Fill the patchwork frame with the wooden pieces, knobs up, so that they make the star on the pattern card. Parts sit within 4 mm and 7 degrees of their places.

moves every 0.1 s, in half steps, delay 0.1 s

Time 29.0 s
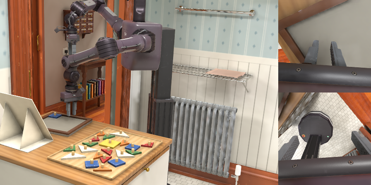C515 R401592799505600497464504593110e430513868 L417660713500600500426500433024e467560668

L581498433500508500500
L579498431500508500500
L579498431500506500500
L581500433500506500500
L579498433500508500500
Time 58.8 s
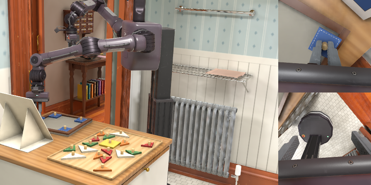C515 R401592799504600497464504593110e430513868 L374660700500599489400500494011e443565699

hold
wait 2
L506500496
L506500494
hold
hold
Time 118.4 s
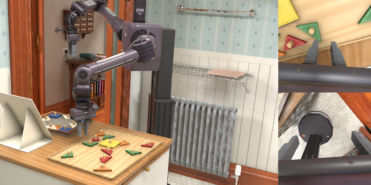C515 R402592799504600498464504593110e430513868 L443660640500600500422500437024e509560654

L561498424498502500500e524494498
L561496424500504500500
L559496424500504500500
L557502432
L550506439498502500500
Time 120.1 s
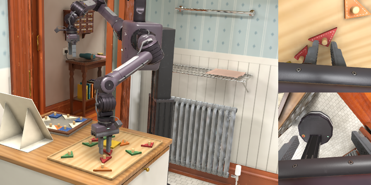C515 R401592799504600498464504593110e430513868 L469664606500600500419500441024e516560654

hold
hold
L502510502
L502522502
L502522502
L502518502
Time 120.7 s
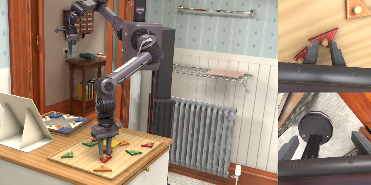C515 R402592799504600498464504593110e430513868 L469666606500600500419500441024e515561654

L502510502
L502504504
hold
hold
L500498502498500500476
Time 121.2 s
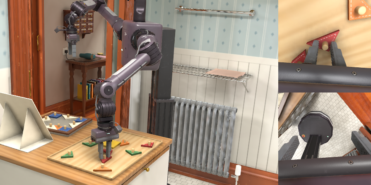C515 R402592799504600498464504593110e430513868 L469669606500600500419500441024e514562654

hold
hold
hold
hold
hold
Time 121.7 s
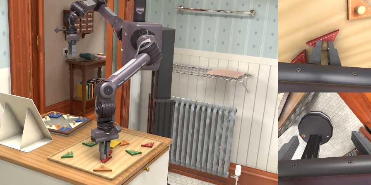C515 R401592799504600498464504593110e430513868 L469669606500600500419500441011e514562654

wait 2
L502482502
L502464502
L499452508500498500500
L495448516
L488458527500494500500
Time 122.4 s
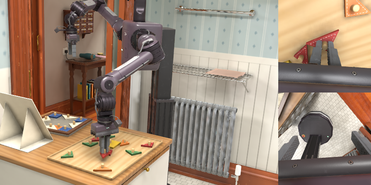C515 R401592799504600498464504593110e430513868 L469663606500600499419499441011e517560654

L477474541500488500500
L468488558502484500500
L459496571502482500500
L454500581500478500500
L450498585500478500500
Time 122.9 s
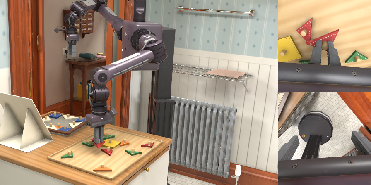C515 R401592799504600498464504593110e430513868 L460657621500600500428500430011e520559654

L450498587500478500500
Re498500496 L450498587500476500500e464494498
L452500587500476500500
L450498585500476500500
L452500587502476500500
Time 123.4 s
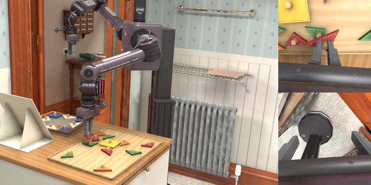C515 R401592799504600498464504593110e430513868 L447657642500600499444499417011e514559654

L450498585502478500500
L450498585500478500500
L450498587500476500500
L450498587500476502500e433500512
L452498585500478502500e433500516
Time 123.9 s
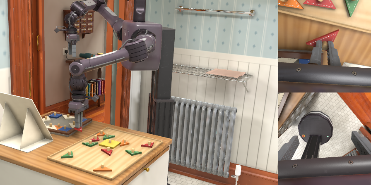C515 R401592799504600498464504593110e430513868 L431658667500600500466500406011e500560655

L450498585500478500500e428506521
L452500585502476500500e426508525
L455500579502478500500
L461502570500482500500
L470506554500486500500
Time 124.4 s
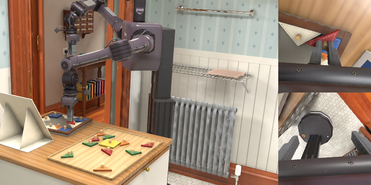C515 R401592799504600498464504593110e430513868 L417658689500600500486500401011e481561660

L479506539500490502500
L486504525500492502500
L493504516
hold
hold
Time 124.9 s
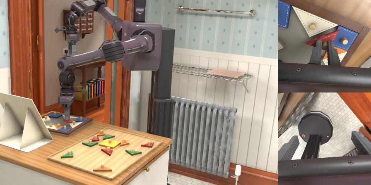C515 R401592799504600498464504593110e430513868 L413660697500600500494500400011e473563665

hold
hold
hold
L502498498
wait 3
L502512500
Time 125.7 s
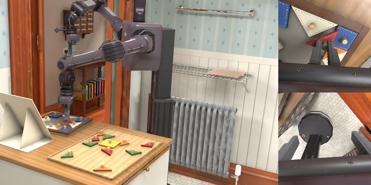C515 R401592799504600498464504593110e430513868 L413660697500600500493500400011e473563664

L502524500
L502526500
L500522502
L502518502
L504512498
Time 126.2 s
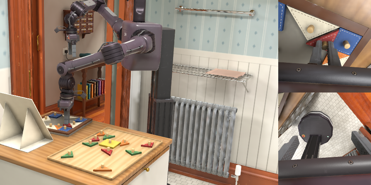C515 R401592799504600498464504593110e430513868 L412666697500600500493500400011e472566665

L506508496
L508506497
hold
L502500500500500500513
L502500500
hold
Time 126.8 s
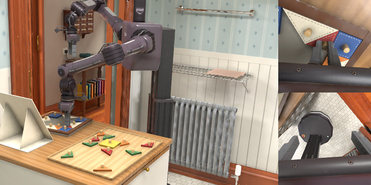C515 R401592799504600498464504593110e430513868 L413668696500600500494500400011e473567665

hold
hold
hold
hold
hold
L502484502
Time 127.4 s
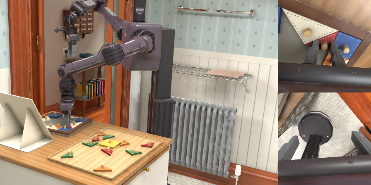C515 R401592799504600498464504593110e430513868 L413668696500600500494500400024e473567665

L502470502e498484500
L506462500e502478496
L514462497
L527474488
L541488483
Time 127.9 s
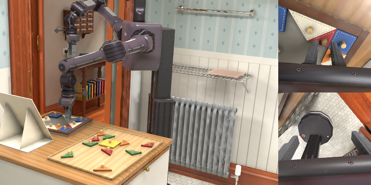C515 R401593799505600498464504593110e430513868 L414662696500600500493500400024e475563664

L562498474
L574500469
L583500463
L587498462
L589498462500498500500
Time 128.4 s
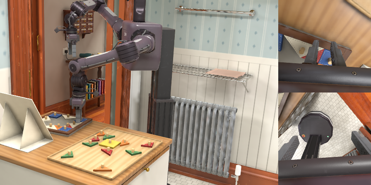C515 R401592799505600498464504593110e430513868 L429660689500600500493500400024e492562656

L589498464
L589498464
L587498460
L581498451
L576498443
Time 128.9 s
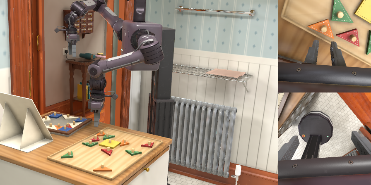C515 R401592799504600498464504593110e430513868 L455660677499600500494500400024e520561654

L576498443500498498500
L580498445
L588498450e588494534
L593498456e589494542
L597498464498498500500e581492548
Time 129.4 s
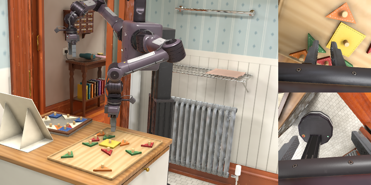C515 R401592799505600498464504593110e430513868 L475660663500600500495500400024e545558661

L596498470e575486551
L598498479e567486553
L593498484e560484554
L585504486500498500500e547484547
L573508485e532486536
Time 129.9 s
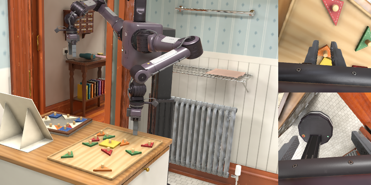C515 R402592799504600498464504593110e430513868 L504659654500600500496500400024e565555676

L557512486e522490526
L543514487e513494515
L527512490e506500506
L516508495
hold
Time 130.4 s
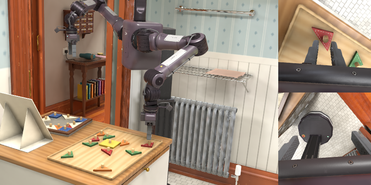C515 R402593799504600498464504593110e430513868 L518663650500600500497500400024e571553683

L504500502
hold
hold
L500510502
L500522500
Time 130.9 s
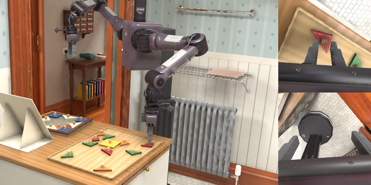C515 R401592799504600498464504593110e430513868 L519664650500600500497500400024e571553683

L502524500
L500518502
L502510502
L502504502
L500502504
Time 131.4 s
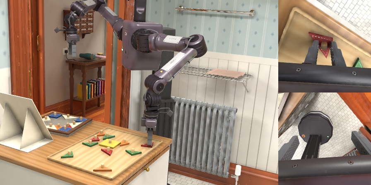C515 R401592798504600498464504593110e430513868 L519669649500600500497500400024e569554681

hold
hold
L502498502500500500476
hold
hold
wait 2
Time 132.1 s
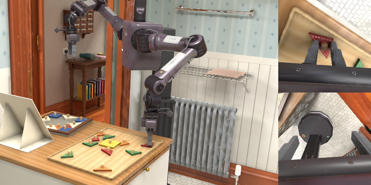C515 R401592799504600498464504593110e430513868 L519670650500600500497500400024e569554681

hold
hold
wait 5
L500482502
L500466504
L498454506
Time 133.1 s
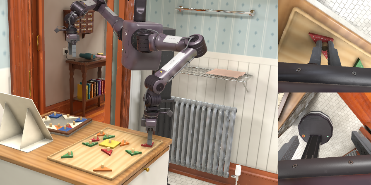C515 R401592799504600498464504593110e430513868 L519668650500600500497500400011e570554681

L493450510e511492515
L481460519
L466474524500502500500
L451488519
L437496512500502500500
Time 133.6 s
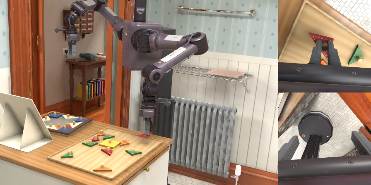C515 R402592799504600498464504593110e430513868 L514658653500600500496500400011e571552683

L425500511500504500500e457518451
L417500514e446524446
L412498522500502500500
L408498530500504500500
L405498538
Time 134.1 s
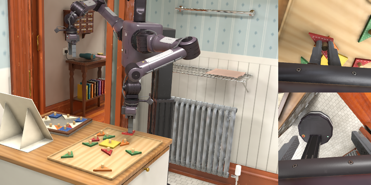C515 R401592798504600498464504593110e430513868 L493657656500600500494500400011e558556670

L405498546500504502500
L406498556
L409500564500504500500
L415500570
L423498577500502502500
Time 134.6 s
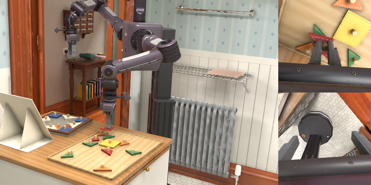C515 R401592799504600498464504593110e430513868 L469658667500600500491500400011e533559657

L430498581500504502500e395506489
L438498582e394504497
L446498583500504500500e398502503
L456500583
L465498580
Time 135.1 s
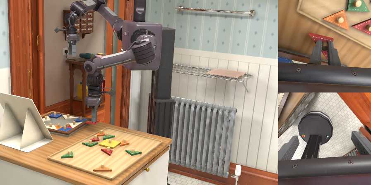C515 R401592799504600498464504593110e430513868 L447658691500600500487500401011e505561654

L469498576502504500500
L457498567
L444500558500504500500
L434500556e411504542
L430500555500502502500e417498544
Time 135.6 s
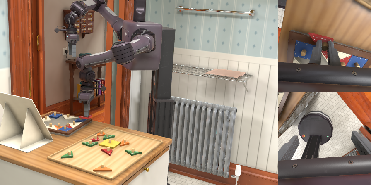C515 R402592799504600498464504593110e430513868 L435658710500600500484500401011e482564660

L434500550500504502500e429504545
L445502542e441506542
L460504533
L470506524
L481506517
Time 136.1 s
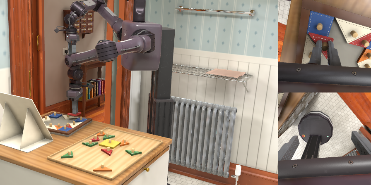C515 R401593799505600498464504593110e430513868 L418659722500600500482500402011e464564671

L489504509500502500500
hold
hold
hold
hold
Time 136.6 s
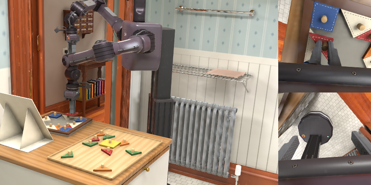C515 R401592799504600498464504593110e430513868 L415660725500600500481500402011e461565674

hold
L502500498
hold
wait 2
L504510500
L504522500
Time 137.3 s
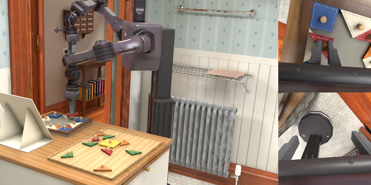C515 R401592799504600498464504593110e430513868 L415660724500600500482500402011e461565674

L504526498
L502522498
L502516500
L502510502
L506508504
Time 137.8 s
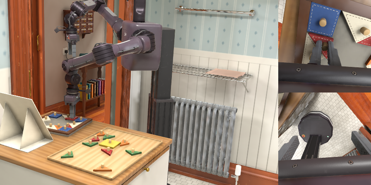C515 R401592799504600498464504593110e430513868 L415666724500600500482500402011e461568674

L508506505
L506504504
L502502502500498500513
L502500500
hold
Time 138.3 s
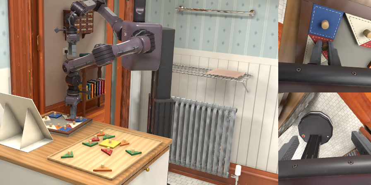C515 R401592799504600498464504593110e430513868 L416668725500600500482500402011e461570675

hold
hold
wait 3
L502486500
L502472500
L504462496500502500500
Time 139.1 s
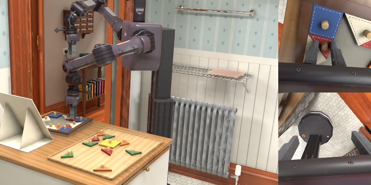C515 R401592799504600498464504593110e430513868 L416668725500600500482500402024e461569674

L511462491500504500500
L523476482500510500500
L534492470500514500500
L545498457500520500500e540488469
L556498446500526500500e555486462
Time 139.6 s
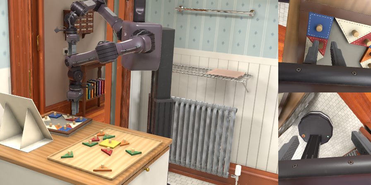C515 R401592799505600497464504593110e430513868 L420660721500600500476500403024e466566670

L564498438500528500500e569488457
L569500434500530500500e579490457
L569498434500532500500e585488462
L569498434500532500500
L559498430500530500500
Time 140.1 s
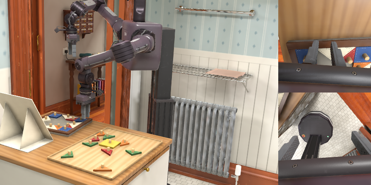C515 R401592799504600497464504593110e430513868 L437660704500600500450500413024e487562658

L549498423498530500500
L550498419498532498500
L554498419500532498500
L561498424500532500500
L569498426500532500500
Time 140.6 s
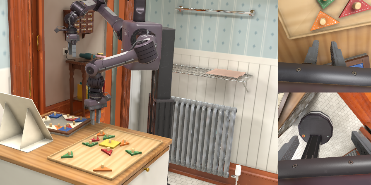C515 R401592799505600498464504593110e430513868 L452660683500600500427500432024e513560654

L577498433500530500500
L580498439498530500500
L582498445498532500500e588500530
L579498453500532500500e582504534
L573502461500528500500
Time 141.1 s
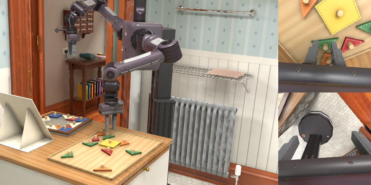C515 R402592799504600498464504593110e430513868 L473660664500600500410500456024e540559659

L563508464498526500500
L548512469498520500500
L534512474500514500500
L519510483500510500500
L513508491
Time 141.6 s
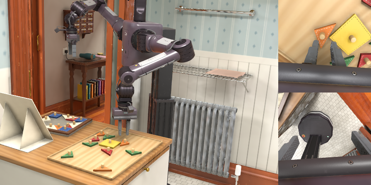C515 R402592799504600498464504593110e430513868 L488662655500600500403500475024e553558666

L506504496
hold
hold
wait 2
L500498504
hold
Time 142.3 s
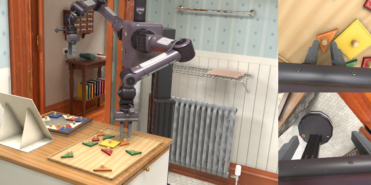C515 R401592799504600498464504593110e430513868 L490664653500600500402500478024e553558666

hold
hold
L502510504
L502522504
L500524502
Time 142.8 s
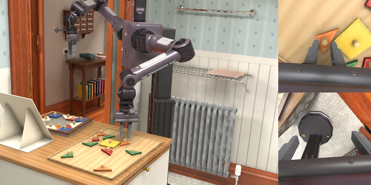C515 R402592799504600498464504593110e430513868 L490665654500600500402500478024e553558666

L502518502
L502510502
L502506502
hold
hold
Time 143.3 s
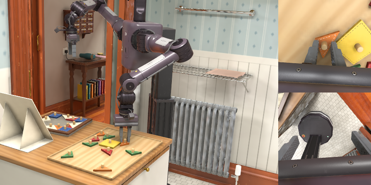C515 R401592799504600498464504593110e430513868 L490669653500600500402500478024e550558664

L500498502500502500476
hold
L502498502500500500500
hold
hold
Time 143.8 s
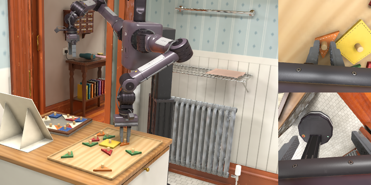C515 R401592799504600498464504593110e430513868 L490670653500600500402500479013e550558664

hold
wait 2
L502482502
L500466502e513504509
L496454504e515506509
L489450509500502500500
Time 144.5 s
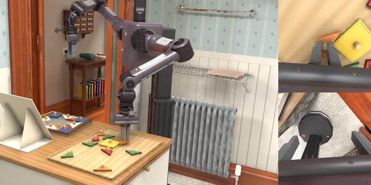C515 R401592799504600498464504593110e430513868 L490666653500600500402500479011e552558666

L477460516500508500500
L458474523500512500500
L440488532500516500500
L427496539500518500500
L417500546500522500500
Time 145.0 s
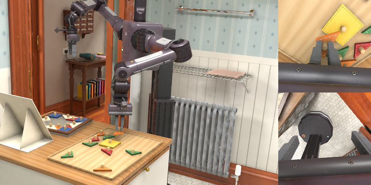C515 R402592799504600498464504593110e430513868 L480657658500600500401500487011e548559663

L413498548500524500500
L413498548500524500500
L412498550500522500500
L412498550500522502500
L412498550500524502500
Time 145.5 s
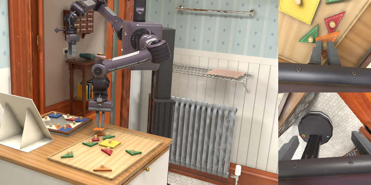C515 R401592799504600498464504593110e430513868 L458658669500600500400500507011e522560654

L413500548500524500500e387500504
L411500548500524500500
L411496548500524502500
L413498548500522502500
L413498548500522500500
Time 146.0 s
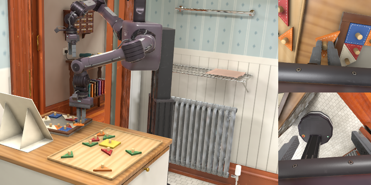C515 R401592799504600498464504593110e430513868 L431658683500600500405500531011e493560656

L413498548498524500500
L412498550500524502500
L410498550500524502500e408498558
L413498548500524502500
L413498546500522502500
